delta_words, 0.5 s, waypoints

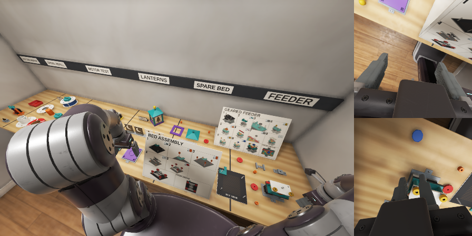R 588 662 130, 0 100 1, -98 0 -21, 24. L -245 514 303, -1 100 1, 100 1 -9, 94. Base. Camera 1586, 0 69 73, 100 0 0

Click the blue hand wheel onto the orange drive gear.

R left 5 down 49 near 56 ccw 45 L right 0 tipaway 0 B500500500
